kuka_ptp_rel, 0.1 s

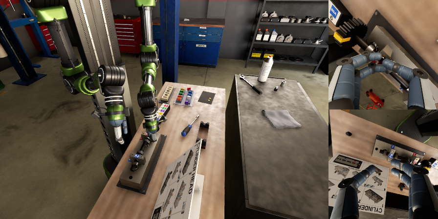R joints -7 -7 126 -26 -87 -144, 448 -222 1109, 0 0 -100, -82 57 0, 35, tips 0 -27 146, 12 25 147, -12 25 147. L joints -41 0 87 -9 -64 -159, 379 -33 918, -24 10 -97, 89 -37 -26, 0, tips 0 7 128, 12 -12 133, -12 1 126. Torso joints 838. Base. Camera 907 -402 1599, -59 52 -62, 68 73 -2

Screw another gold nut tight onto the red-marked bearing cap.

R: GRIP(34.8)
L: PTP_REL {A1 -0.01, A2 -0.03, A3 0.29, A4 0.01, A5 -0.26, A6 -0.04}
L: SET_thumb({thumb_x 0.0, thumb_y 7.0, thumb_z 4.0})
L: SET_index({index_x 0.0, index_y -9.5, index_z 6.0})
L: SET_middle({middle_x 0.0, middle_y -3.0, middle_z 1.5})
